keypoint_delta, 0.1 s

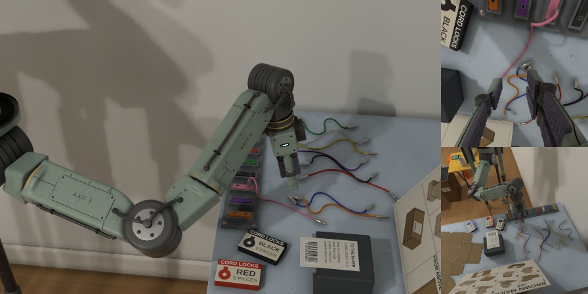R 157 913 998, 23 97 -3, -5 4 100, 36. Base. Camera 1015, 0 64 77, 100 0 0

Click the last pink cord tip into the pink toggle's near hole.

R537505485447510508493502500
